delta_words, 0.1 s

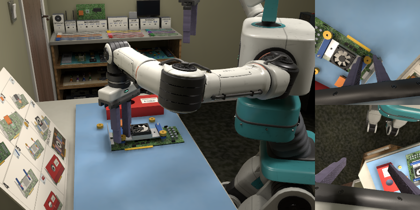R 124 267 1227, 0 100 0, -26 0 -97, 128. L -107 488 849, 0 100 0, -57 0 -82, 32. Base. Camera 1393, 0 41 91, 100 0 0

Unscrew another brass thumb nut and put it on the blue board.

R right 0 L right 0 cw 1 close 20 B500500500
